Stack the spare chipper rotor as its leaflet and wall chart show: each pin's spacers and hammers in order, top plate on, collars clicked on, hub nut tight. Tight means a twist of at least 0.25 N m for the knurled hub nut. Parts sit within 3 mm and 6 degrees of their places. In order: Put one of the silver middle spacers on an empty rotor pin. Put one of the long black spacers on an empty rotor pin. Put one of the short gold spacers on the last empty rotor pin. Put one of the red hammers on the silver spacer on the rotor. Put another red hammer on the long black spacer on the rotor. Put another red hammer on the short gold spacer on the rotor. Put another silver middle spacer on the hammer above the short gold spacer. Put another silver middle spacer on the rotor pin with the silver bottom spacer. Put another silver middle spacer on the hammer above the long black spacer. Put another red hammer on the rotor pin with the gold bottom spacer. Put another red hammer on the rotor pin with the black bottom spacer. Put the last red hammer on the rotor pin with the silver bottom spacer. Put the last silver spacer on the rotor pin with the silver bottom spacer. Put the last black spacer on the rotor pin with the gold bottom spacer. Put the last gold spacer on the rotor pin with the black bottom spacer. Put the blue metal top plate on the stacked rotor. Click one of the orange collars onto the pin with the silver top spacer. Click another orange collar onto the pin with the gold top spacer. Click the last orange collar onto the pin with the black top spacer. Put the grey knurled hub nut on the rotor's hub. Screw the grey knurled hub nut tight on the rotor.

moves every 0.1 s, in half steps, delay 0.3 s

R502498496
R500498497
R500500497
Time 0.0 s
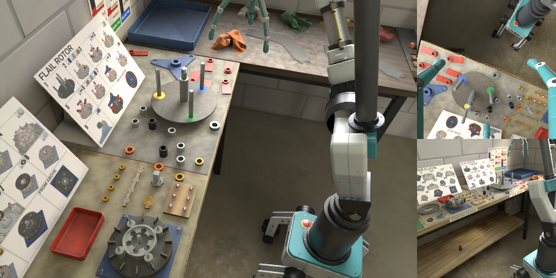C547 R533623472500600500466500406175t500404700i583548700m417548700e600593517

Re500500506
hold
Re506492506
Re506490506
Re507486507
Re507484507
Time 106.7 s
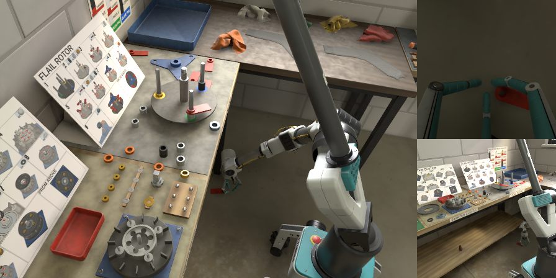C547 R553896518513599498403513519023t500482699i515509700m484509699e612763501

hold
R501496499
R501496499501498501500t500497500i503502500m497501500
R497498500500496506500t500491500i508505500m492504500
R493500502501492511500t500487500i512507500m488507500
R485504508501488520500t500485500i513508500m487508500
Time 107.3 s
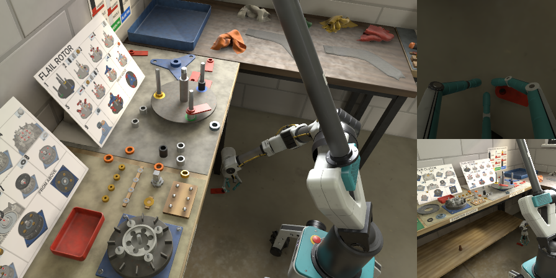C547 R553894518513599498403513519023t500482699i515509700m484509699e613763502

R481506510502484528500i509505500
R477508514503482532500
R478508513505480534500
R479506508504484528500
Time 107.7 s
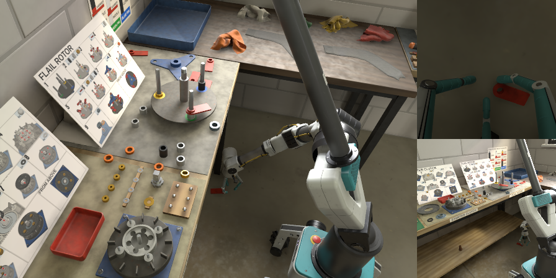C547 R552895519508600498401508515052t500467699i528516700m472516700e615762503

R486502506503488521500
R492500503502494513500
hold
hold
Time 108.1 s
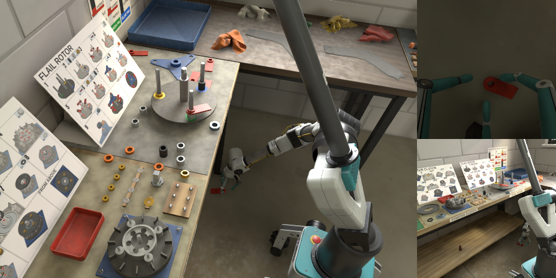C547 R547897521490599500401490504062t500463699i532518700m468519699e621762503

hold
Rt500510500m499500500
Rt500509501
Rt500516497
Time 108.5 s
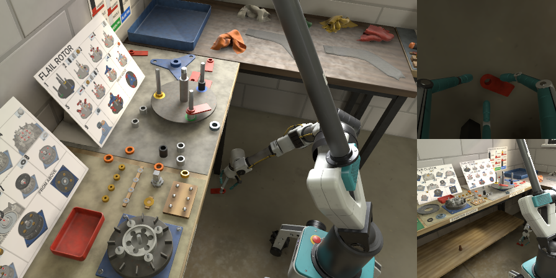C547 R545897521484599501401484501062t500463699i532518700m468519699e622762503

Rt500516496
Rt500516496
Rt500515495
Rt500515494
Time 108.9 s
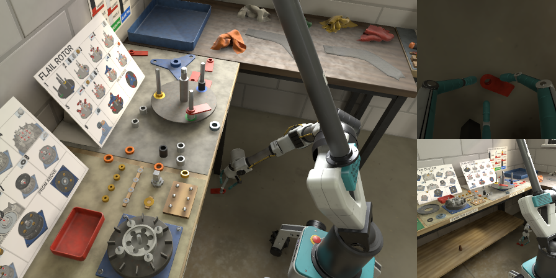C547 R545897521484599501401484501054t500475699i532518700m467519699e622762503

Rt500515494
Rt500514493
Rt500514492
Rt500514492
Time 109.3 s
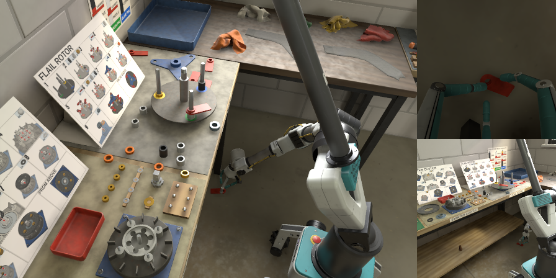C547 R545897521484599501401484501039t500497692i532518700m467519699e622762503

Rt500513491
Rt500513491
Rt500512490
R501502499t500511491
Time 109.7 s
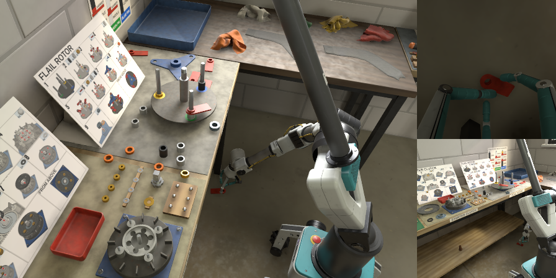C547 R545897521484599501401484501049t500517682i532518700m467519699e622762503

R501516499t500510492
R501526499t500509494
R500530500t500508494
R500526500t500508494
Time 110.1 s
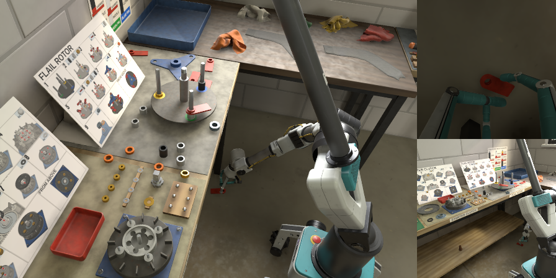C547 R545897521484599501401484501060t500534669i532518700m467519699e622763503

R500522500500500500500t500508494
R501514499t500507494
R501506499t500505496
hold
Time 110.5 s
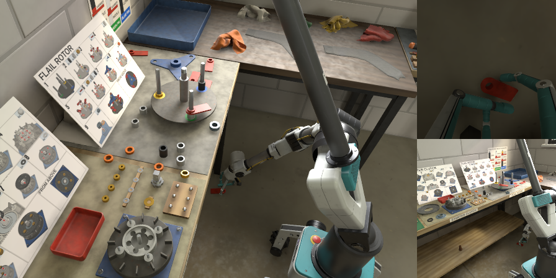C547 R545902521484599500401484501068t500546660i532518700m467519699e619765500

hold
hold
Ri492496501m507496501
Ri486492497m514492497
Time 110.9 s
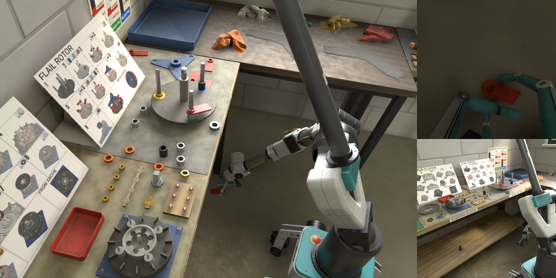C547 R545905521484599500401484501073t500554654i532518700m467519699e617766498

Ri486492497m514492497
Ri486492496m514492496
Ri486493496m514493496
Rm514495496
Ri487498496m514498496
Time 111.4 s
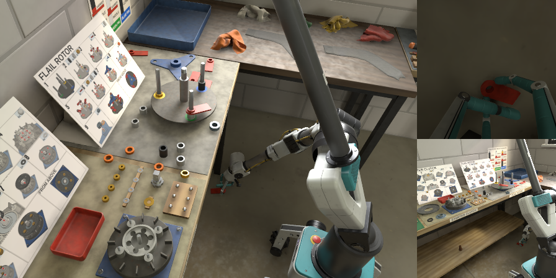C547 R545905521484599500401484501056t500554654i521512698m478512698e616766498

hold
hold
R500486500e498492509
R501474499e507488517
R501464499
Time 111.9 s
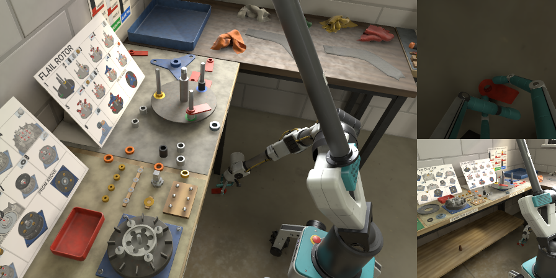C547 R545905521484599500401484501053t500554654i521508698m479508697e616766498

R504460498
R511454497
R515446498
R520438496
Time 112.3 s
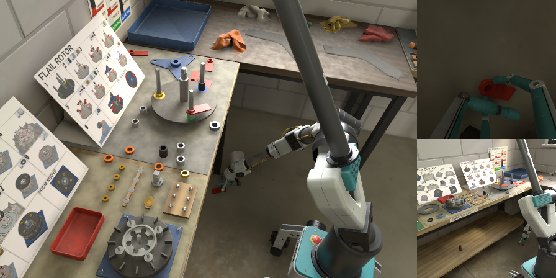C547 R545901521484599500401484501053t500554654i521508698m479509697e618764501

R521436495
R521436495
R522438493
R521442495
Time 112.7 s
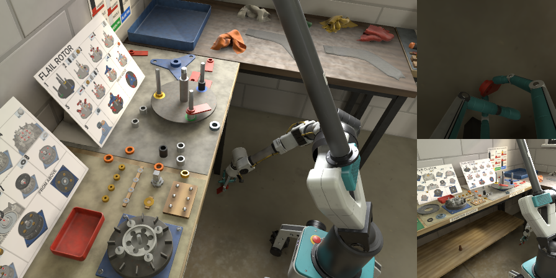C547 R548893521485599501401485501053t500554654i521508698m479509697e626760506

R518448495
R514464496
hold
hold
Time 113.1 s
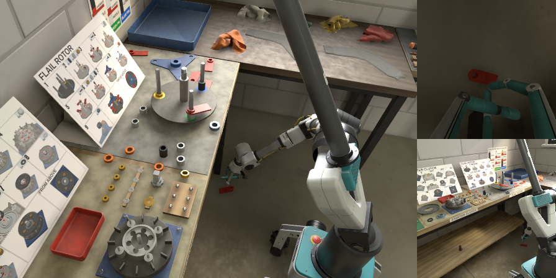C547 R551883520484599501401484501037t500554654i508507694m492507694e634754511

hold
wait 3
R500498500
hold
R500498500
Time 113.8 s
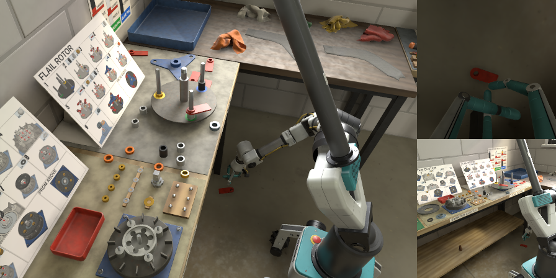C547 R553880520484599500401484501037t500554654i508507694m492507694e637752513

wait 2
Ri515506504m485506504
hold
Ri514507504m485507504
Ri513507502m487507502
Ri510506501
hold
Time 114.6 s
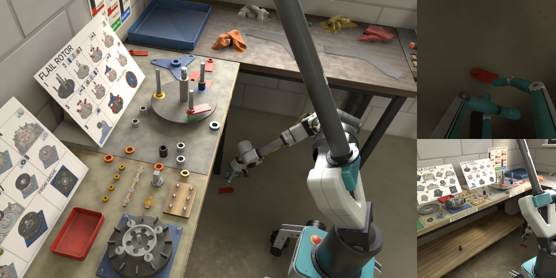C547 R553880520484599500401484501053t500554654i520511697m481512697e637752513

hold
hold
hold
R504512504500496497500
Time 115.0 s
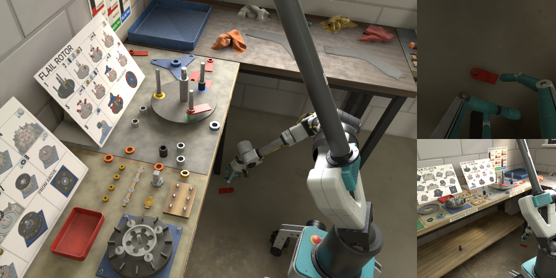C547 R552880520484599500401484501073t500554654i532519699m468518699e637752513

R507530507500492494500
R512546511501490493500
R513554509501488493500
R515558513501488490500
R515558510501488490500
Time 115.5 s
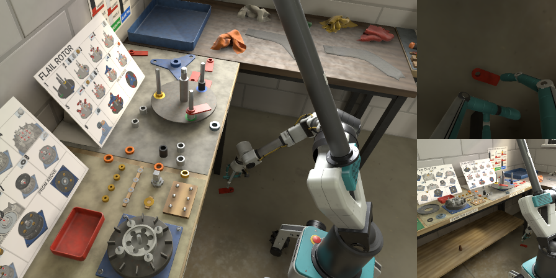C547 R553883521486599500401486499073t500554654i533519699m468518699e635752512

R513552512501490490500
R513544509501490493500
R507526507
hold
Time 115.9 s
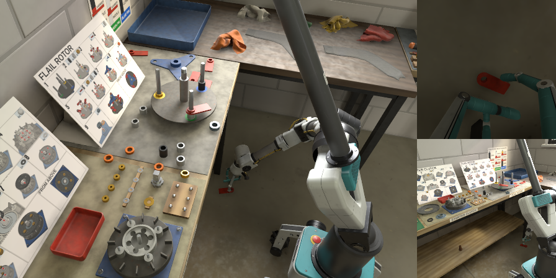C547 R556894523492600499401492491073t500554654i533519699m468518699e629757509

R501500501
hold
hold
hold
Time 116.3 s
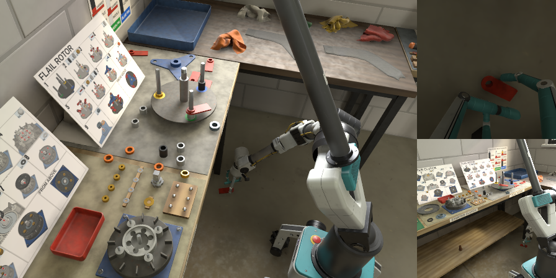C547 R558899524494600499401494488073t500554654i533519699m468518699e624760506

R500512500501504499500
R499526499501506499500
R500534497
R499528499
R500516500
hold
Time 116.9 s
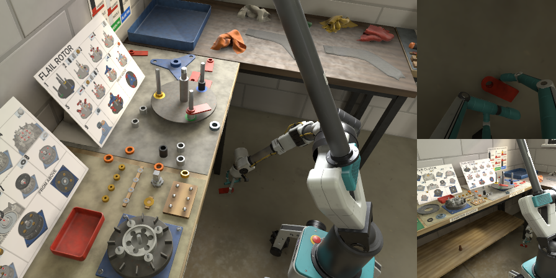C547 R557901524495600499401495490073t500554654i533519699m468518699e622761504

hold
hold
Ri489494500m511494500
Ri485491497m515492497
